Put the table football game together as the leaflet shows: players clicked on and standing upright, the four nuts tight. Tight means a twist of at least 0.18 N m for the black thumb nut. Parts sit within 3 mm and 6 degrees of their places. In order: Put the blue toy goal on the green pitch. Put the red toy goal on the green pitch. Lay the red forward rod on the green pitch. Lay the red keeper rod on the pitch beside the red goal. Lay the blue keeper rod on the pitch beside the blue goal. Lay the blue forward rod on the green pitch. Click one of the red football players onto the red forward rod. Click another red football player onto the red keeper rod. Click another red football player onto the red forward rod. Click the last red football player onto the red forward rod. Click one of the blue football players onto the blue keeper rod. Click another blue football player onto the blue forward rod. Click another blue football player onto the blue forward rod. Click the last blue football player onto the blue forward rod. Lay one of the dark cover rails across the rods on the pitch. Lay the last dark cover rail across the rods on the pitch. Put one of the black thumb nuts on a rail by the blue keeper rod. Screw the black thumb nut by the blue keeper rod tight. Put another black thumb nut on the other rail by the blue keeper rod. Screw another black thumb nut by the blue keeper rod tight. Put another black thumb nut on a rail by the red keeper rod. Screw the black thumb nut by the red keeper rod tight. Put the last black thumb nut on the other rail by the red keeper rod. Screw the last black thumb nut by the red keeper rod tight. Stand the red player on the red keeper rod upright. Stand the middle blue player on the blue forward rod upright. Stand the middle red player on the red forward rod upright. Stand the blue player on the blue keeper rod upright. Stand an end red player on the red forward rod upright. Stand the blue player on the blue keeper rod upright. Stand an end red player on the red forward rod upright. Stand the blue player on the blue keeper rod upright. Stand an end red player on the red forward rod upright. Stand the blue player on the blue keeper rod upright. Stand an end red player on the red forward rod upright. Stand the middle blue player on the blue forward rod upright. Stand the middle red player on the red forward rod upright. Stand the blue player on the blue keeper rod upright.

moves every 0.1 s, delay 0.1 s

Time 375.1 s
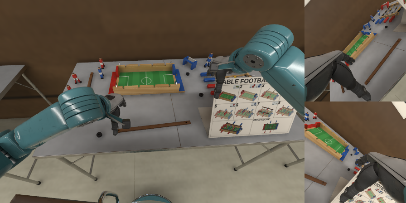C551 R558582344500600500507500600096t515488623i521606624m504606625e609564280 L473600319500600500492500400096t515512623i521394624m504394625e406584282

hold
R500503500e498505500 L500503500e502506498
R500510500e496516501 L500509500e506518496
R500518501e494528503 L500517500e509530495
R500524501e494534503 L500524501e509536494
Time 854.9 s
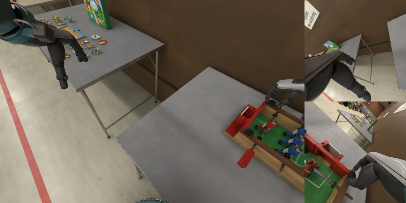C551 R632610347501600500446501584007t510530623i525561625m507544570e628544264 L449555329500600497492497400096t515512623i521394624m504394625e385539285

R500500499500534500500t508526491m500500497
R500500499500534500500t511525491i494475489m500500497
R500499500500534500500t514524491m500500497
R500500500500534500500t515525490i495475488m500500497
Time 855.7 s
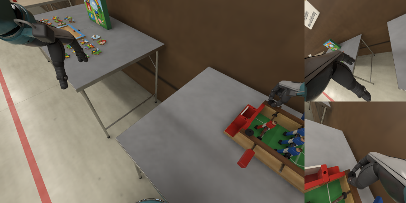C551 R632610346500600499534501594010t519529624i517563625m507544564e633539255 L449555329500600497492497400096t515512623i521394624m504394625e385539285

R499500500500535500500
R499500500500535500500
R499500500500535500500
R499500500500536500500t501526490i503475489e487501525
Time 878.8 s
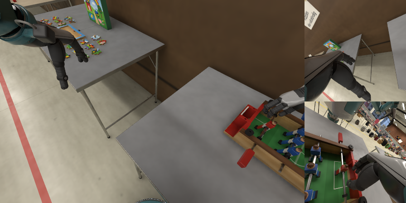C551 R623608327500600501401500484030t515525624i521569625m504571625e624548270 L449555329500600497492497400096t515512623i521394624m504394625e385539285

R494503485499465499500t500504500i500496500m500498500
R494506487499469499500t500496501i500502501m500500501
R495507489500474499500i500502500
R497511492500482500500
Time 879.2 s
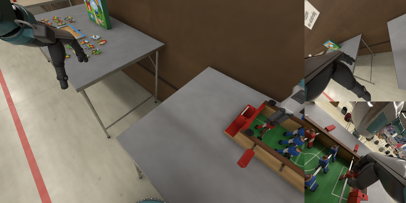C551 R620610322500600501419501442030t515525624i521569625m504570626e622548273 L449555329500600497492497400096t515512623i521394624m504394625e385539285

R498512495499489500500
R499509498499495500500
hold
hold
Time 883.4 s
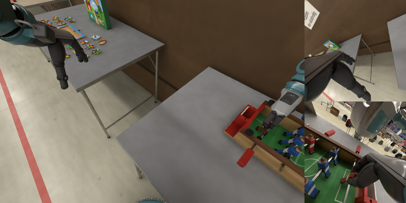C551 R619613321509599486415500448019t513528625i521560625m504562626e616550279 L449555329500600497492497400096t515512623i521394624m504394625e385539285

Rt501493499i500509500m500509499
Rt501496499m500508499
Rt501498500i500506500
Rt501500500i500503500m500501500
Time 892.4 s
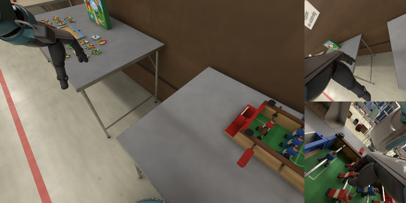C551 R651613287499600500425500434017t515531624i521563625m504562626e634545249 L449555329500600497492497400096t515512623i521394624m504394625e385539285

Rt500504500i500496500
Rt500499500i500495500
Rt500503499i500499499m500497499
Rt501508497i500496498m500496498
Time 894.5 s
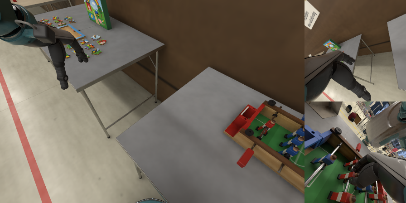C551 R650613285492599513415500448014t513532624i521560624m504562625e637543241 L449555329500600497492497400096t515512623i521394624m504394625e385539285

hold
Rt502506499i500498500m500497499
Rt499500500i499500500m499500500
Rt500499500i500501500m500501500
Rt500499500i500502500m500502500
Rt501498500i500502500m500502500
Rt501498500i500503500m500503500
Rt501494500i500506500m500506500
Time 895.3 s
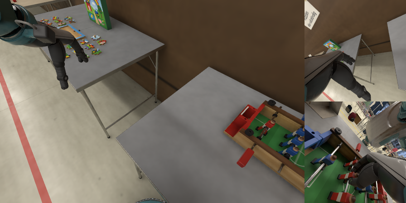C551 R650613285492599513414500448021t513529624i521563625m504566626e637543241 L449555329500600497492497400096t515512623i521394624m504394625e385539285

Rt501495500i500506500
Rt501496500i500505501
hold
Rt501499500
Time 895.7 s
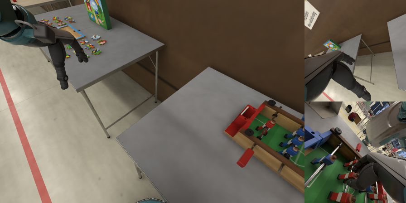C551 R650613285492599513414500448031t514524624i521569625m504571626e637543241 L449555329500600497492497400096t515512623i521394624m504394625e385539285

Ri500501500
hold
hold
R500494500
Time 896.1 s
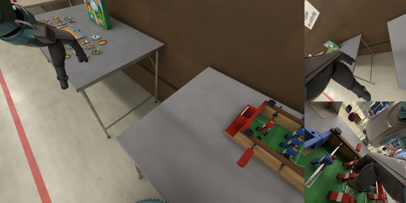C551 R650613285492599513414500448032t515523624i521570626m504571626e637543241 L449555329500600497492497400096t515512623i521394624m504394625e385539285

R500483500
R496473505499499500500
R488468512498498499500
R481471520498497499500
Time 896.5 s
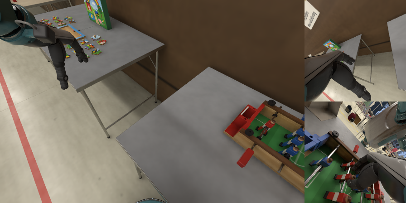C551 R649605287492599512415499447032t515523624i521570626m504571626e637540240 L449555329500600497492497400096t515512623i521394624m504394625e385539285

R477480524497496498500e497496514
R478489523497497498500e497498519
R482494519498497499500
R488497512
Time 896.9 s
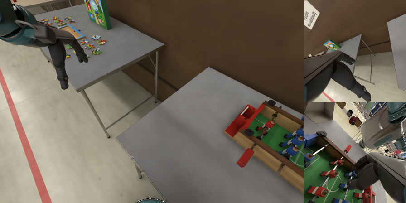C551 R640597296495600508417500444032t515523624i521570626m504571626e636540246 L449555329500600497492497400096t515512623i521394624m504394625e385539285

hold
R499500501500500500500
hold
hold
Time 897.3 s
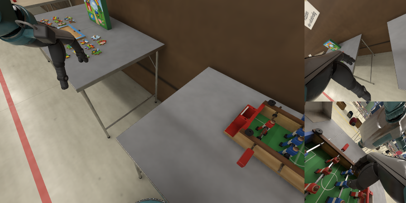C551 R638597298495600507418500443032t515523624i521570626m504571626e635540247 L449555329500600497492497400096t515512623i521394624m504394625e385539285

B498498500
B492491500
B484482500
B476473501
B469466501
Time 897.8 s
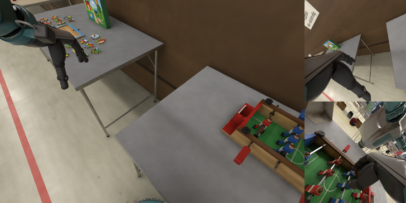C551 R638597298495600507418500443032t515523624i521570626m504571626e636540247 L449555329500600497492497400096t515512623i521394624m504394625e385539284

B463460501
B460456500
B459454500
B459454501
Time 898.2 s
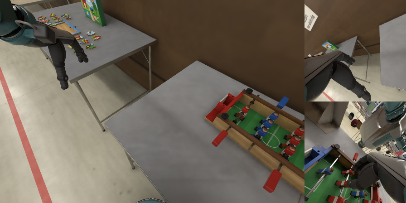C551 R638597298495600507418500443032t515523624i521570626m504571626e635540247 L449555329500600497492497400096t515512623i521394624m504394625e385539285

B460456501
B463460501
B469466501
B476473500
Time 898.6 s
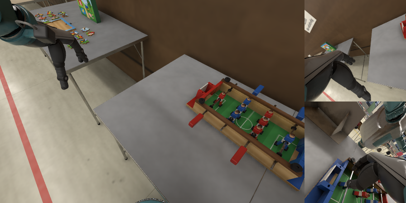C551 R638597298494600508418500443032t515523624i521570626m504571626e637540246 L449555329500600497492497400096t515512623i521394624m504394625e386539283

B483481500
B491490500
hold
hold
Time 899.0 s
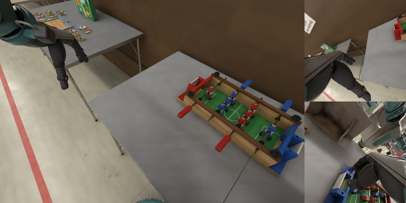C551 R638597298494600508418500443032t515523624i521570626m504571626e635540248 L449555329500600497492497400096t515512623i521394624m504394625e384539285

hold
hold
hold
hold
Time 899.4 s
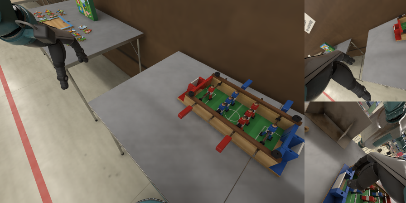C551 R638597298495600507418500443032t515523624i521570626m504571626e635540247 L449555329500600497492497400096t515512623i521394624m504394625e385539285

hold
R493506508499499499500
R484513516498497499500
R476521526497496498500
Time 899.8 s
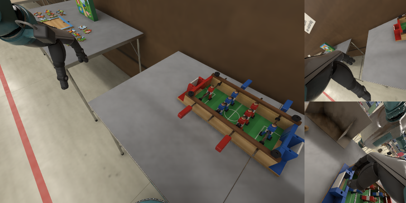C551 R634601302495600505420500440032t515523624i521570626m504571626e634541251 L449555329500600497492497400096t515512623i521394624m504394625e385539285

R471525531497496497500
R470525531497495497500
R473522527497496498500
R480518521498497498500
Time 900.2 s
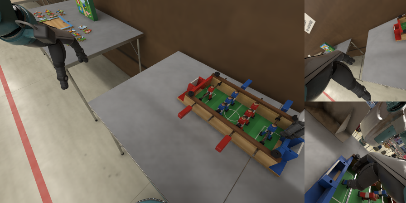C551 R623610313499600501423499436032t515523624i521570626m504571626e627547265 L449555329500600497492497400096t515512623i521394624m504394625e385539285

R486513515499498499500
R493506508
hold
R500500500
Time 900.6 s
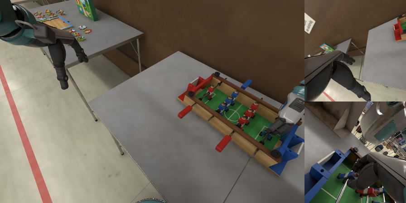C551 R619613317499600500424499435032t515523624i521570626m504571626e623549271 L449555329500600497492497400096t515512623i521394624m504394625e385539285

hold
hold
Rt500505500i500494500m500494500
hold
Rt500505500i500494500m500494500
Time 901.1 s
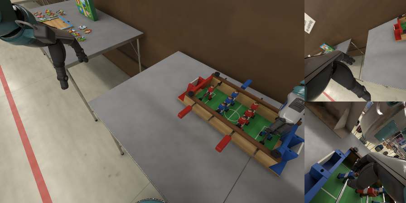C551 R619613317499600500424500435023t515528624i521565626m504565626e623549270 L449555329500600497492497400096t515512623i521394624m504394625e385539285

Rt500504500i500494500m500494500
Rt500504500i500494500m500494500
Rt500504500i500493500m500494500
Rt500501500i500498499m500498499
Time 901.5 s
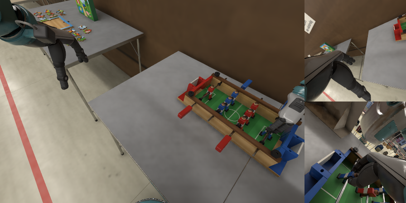C551 R619613317499600500424499435015t515530625i521560626m504560626e623549270 L449555329500600497492497400096t515512623i521394624m504394625e385539285

Rt500505498i500496498m500498498
Rt501510497i499494497m500497498
Rt501513496i499492497m500496498
R500500500501501500500
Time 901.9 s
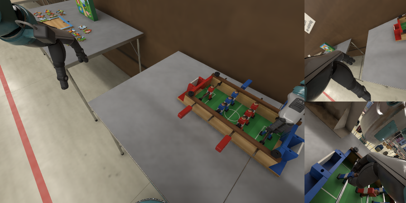C551 R619613317499600500424500435014t515531624i521559625m504560625e623549270 L449555329500600497492497400096t515512623i521394624m504394625e385539285

R500500499502503501500
R500500498503505503500
R501499498504506503500
R501500498504506503500
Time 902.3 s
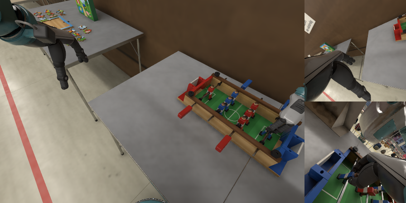C551 R620613317496600505420500440014t514531624i521559625m504561625e625549267 L449555329500600497492497400096t515512623i521394624m504394625e385539285

R501500497504506503500
R501499498504507503500
R501499498504506503500
R501499498503504502500
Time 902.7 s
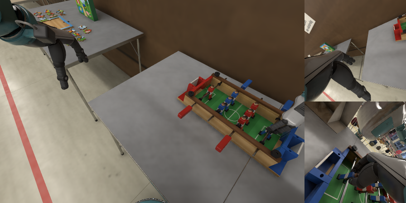C551 R620613316493599511415500447014t513531624i521558625m504561625e628549262 L449555329500600497492497400096t515512623i521394624m504394625e385539285

Rt504512497i500494498m500494498
R500500500500501500500
R500500500500501500500
hold
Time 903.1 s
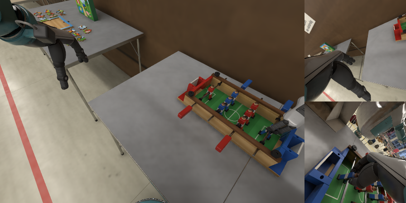C551 R620613316493599511415500448014t513531624i521558625m504561626e629549260 L449555329500600497492497400096t515512623i521394624m504394625e385539285

Rt505512497
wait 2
Rt503506498i500497499m500497499
Rt499500500i500501500m500499500
Rt500499500m500501500
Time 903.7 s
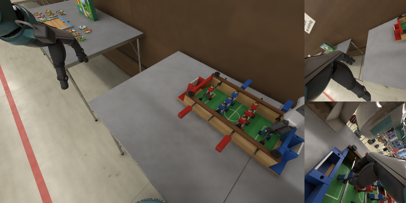C551 R620613316493599512414500448016t513530624i522559625m504562626e629549260 L449555329500600497492497400096t515512623i521394624m504394625e385539285

Rt500499500i500502500m500502500
Rt501498500i500502500m500503500
Rt501498500i500503500m500503500
Rt501494500i500509500m500507500
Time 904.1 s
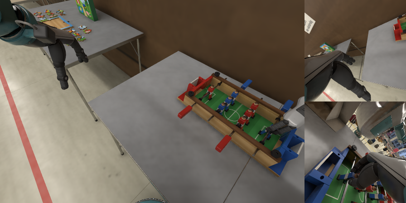C551 R620613316493599512414500448021t513527624i522561625m504565626e629549260 L449555329500600497492497400096t515512623i521394624m504394625e385539285

Rt502496500
Ri500506500
hold
hold
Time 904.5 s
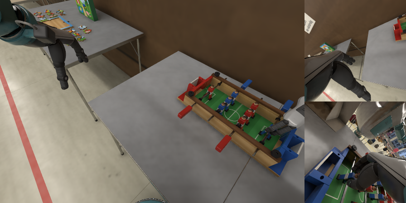C551 R620613316493599512414500448032t515523624i522570625m504571626e629549260 L449555329500600497492497400096t515512623i521394624m504394625e385539285

hold
R500492500
R500480500
R493469503499498499500e502487500
R480464508498496498500e499485508
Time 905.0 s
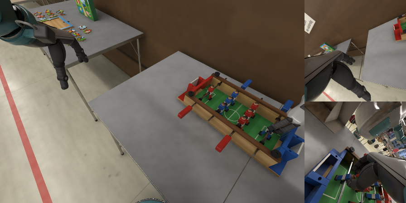C551 R619606316493599511415500448032t515523624i522570625m504571626e630546260 L449555329500600497492497400096t515512623i521394624m504394625e385539285

R465474513496494497500
R452496518494491496500
R451515519493491496500
R460526515495493497500
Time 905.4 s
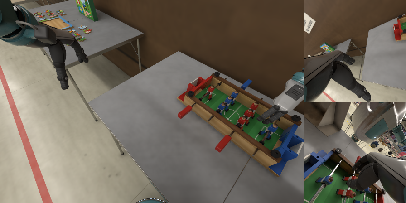C551 R601602323498600503421500438032t515523624i522570625m504571626e624546271 L449555329500600497492497400096t515512623i521394624m504394625e385539285

R474529509497495498500
R486526505
R494519502
R498509500500500500500
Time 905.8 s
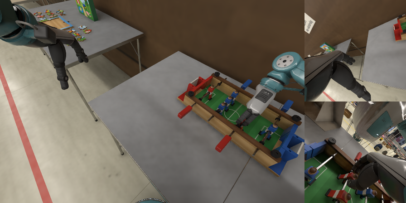C551 R594613325500600500424500435032t515523624i522570625m504571626e617552276 L449555329500600497492497400096t515512623i521394624m504394625e385539285

R500502500
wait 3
Rt500505500i500496500m500494499
hold
Rt500505500m500494499
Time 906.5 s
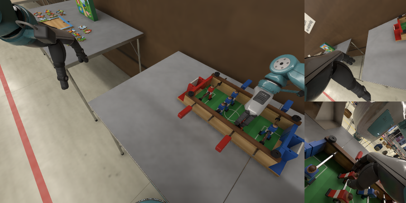C551 R594613325500600500424500435027t515526624i522568625m504567625e617552277 L449555329500600497492497400096t515512623i521394624m504394625e385539285

Rt500504500i500496500m500495500
Rt500504500m500496500
Rt500504500i500496500m500496500
Rt500504500i500496500m501500500
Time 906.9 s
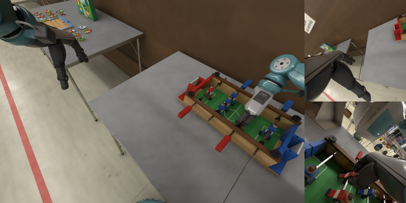C551 R594613325500600500424500435017t515531624i522563625m504562625e617552277 L449555329500600497492497400096t515512623i521394624m504394625e385539285

Rt500499500i500496500
Rt500503499i499499499m500498499
Rt501508498i499497499m500496499
Rt501513497i499495498m500495499
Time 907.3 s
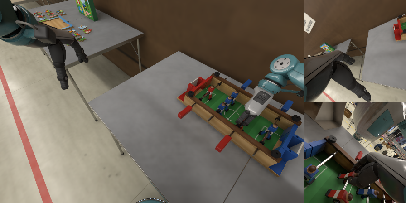C551 R594613325500600500424500435015t515532624i521562625m504561625e617552277 L449555329500600497492497400096t515512623i521394624m504394625e385539285

Rt501512496i500494498
R500500500501501500500i500493498m500495498
R501500499502503502500
R502500498503505503500
R502500498504506503500t501512497
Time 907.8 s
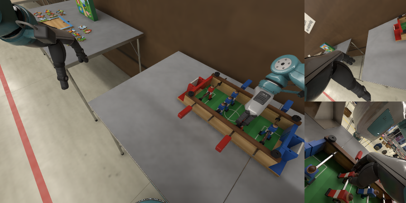C551 R594613325498600502422500437014t515532624i521561625m504561625e619552274 L449555329500600497492497400096t515512623i521394624m504394625e385539285

R501500498504506503500e511496487
R501500498504506503500
R501500498504506503500
R502500498504506503500
